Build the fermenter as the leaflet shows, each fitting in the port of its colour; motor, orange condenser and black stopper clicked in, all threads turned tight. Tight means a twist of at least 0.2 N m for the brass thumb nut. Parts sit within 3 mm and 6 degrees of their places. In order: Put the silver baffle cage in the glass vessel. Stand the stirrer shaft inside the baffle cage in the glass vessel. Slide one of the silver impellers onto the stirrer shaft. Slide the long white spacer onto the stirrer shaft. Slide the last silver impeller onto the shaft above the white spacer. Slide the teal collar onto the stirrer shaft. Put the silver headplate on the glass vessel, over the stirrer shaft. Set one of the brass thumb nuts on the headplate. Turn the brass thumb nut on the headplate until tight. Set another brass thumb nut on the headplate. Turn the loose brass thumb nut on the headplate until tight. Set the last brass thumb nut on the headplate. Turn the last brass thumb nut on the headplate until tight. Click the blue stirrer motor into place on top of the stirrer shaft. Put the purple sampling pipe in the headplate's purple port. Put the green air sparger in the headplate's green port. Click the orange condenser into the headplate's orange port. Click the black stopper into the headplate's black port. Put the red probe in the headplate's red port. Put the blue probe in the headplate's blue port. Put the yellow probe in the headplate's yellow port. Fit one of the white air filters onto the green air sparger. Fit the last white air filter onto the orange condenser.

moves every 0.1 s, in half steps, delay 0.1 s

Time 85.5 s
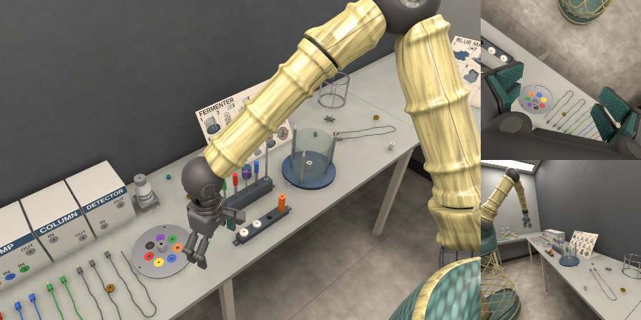C543 R478690378500600500448499414112e568561411

hold
B500500498
B500500493
B500500485
B500500477
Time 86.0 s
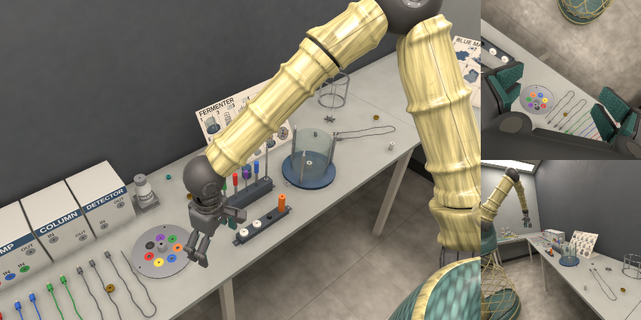C543 R479690380500600500447500415112e569561411

B500500470
B500500464
R502500502 B500500457
B500500451
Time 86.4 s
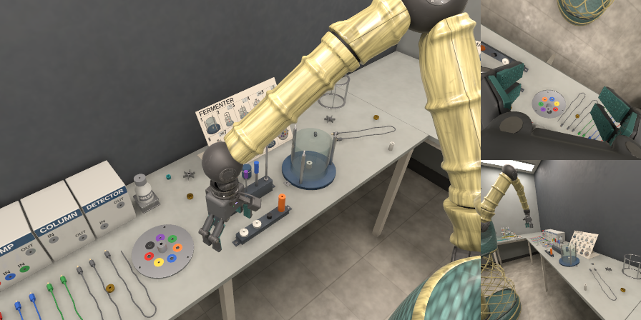C543 R489690391500600500439500421112e580561413

B500500445
B500500440
B500500435
B500500431
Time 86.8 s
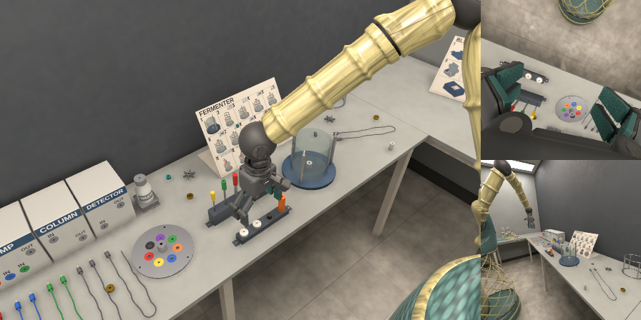C543 R509690409499600500426499433112e602561415

R502498500 B500500427
B500500423
B500500421
B500500419
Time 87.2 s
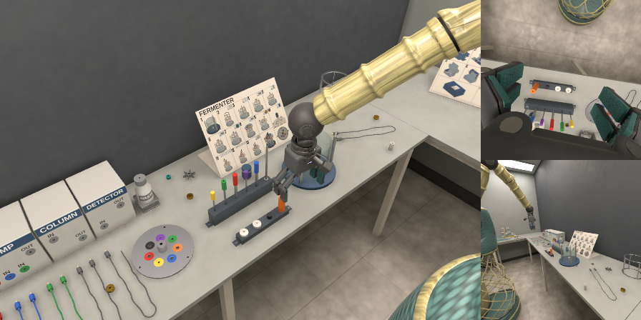C543 R540690426499600500413499451112e631561410

B500500418
B500500418
B500500418
B500500418
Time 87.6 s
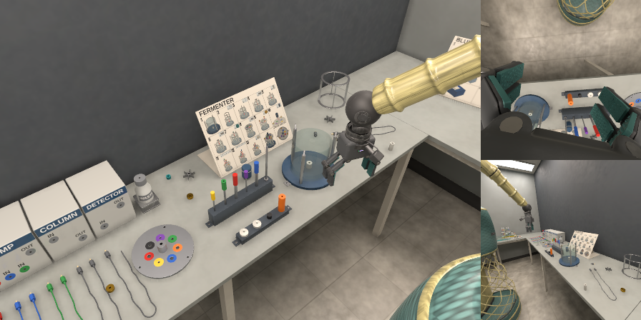C543 R576690436499600500403499475112e660561398

B500500420
B500500422
B500500425
B500500428
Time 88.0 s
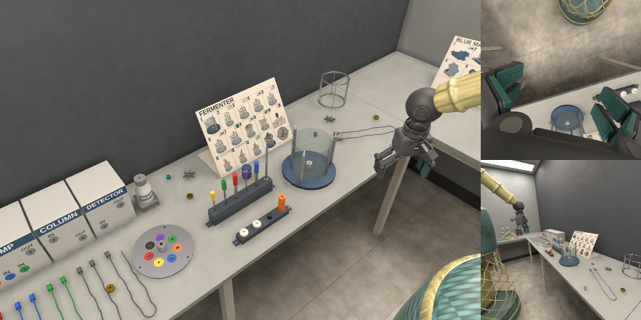C543 R613690436499600500400499499112e686561379

B500500432
R498500500 B500500437
B500500442
B500500448
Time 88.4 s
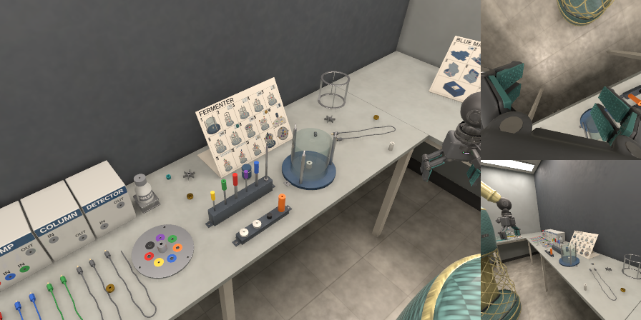C543 R643690430499600500402499519112e703561359

B500500454
B500500460
R496500501 B500500466
B500500474
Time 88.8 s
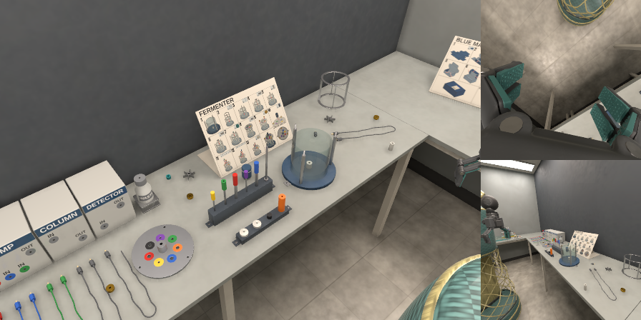C543 R662690422499600500405499533112e712561343

B500500481
B500500488
R496500501
hold
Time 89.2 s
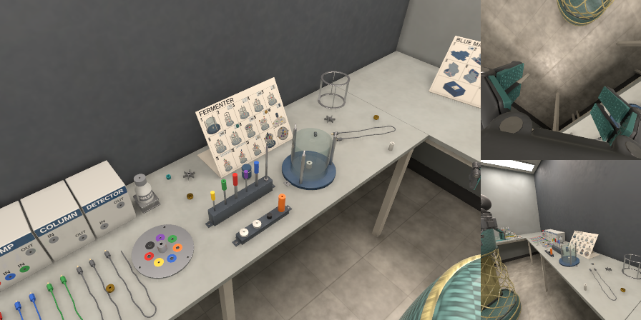C543 R669690419499600500407499537112e716561335

hold
hold
hold
hold
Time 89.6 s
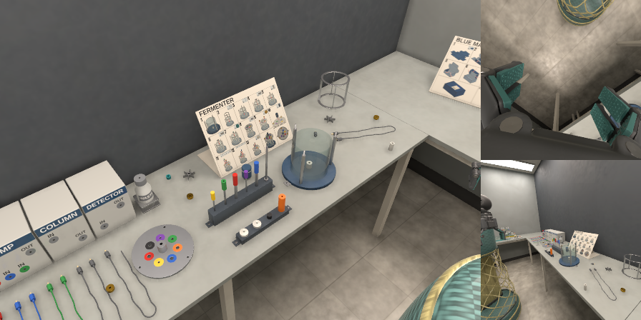C543 R668690419500600500407499537112e715560335

B504500500
B512500500
B521500500
B529500500
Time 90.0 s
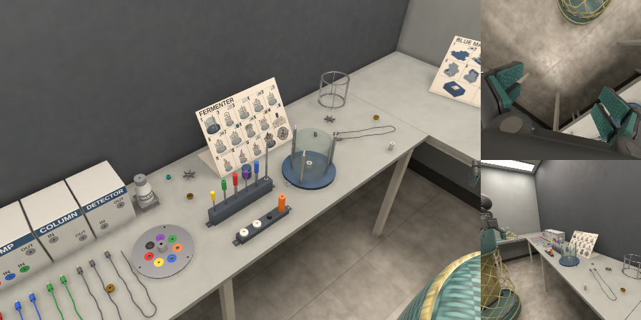C543 R669690422500600501407499537112e716560338

B536500500
B543500500
B550500500
B556500500
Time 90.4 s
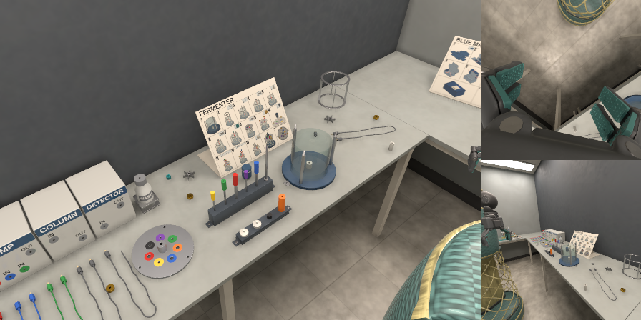C543 R676690438500600501407499537112e722560352

B560500500
B563500499
B565500499
B567500500
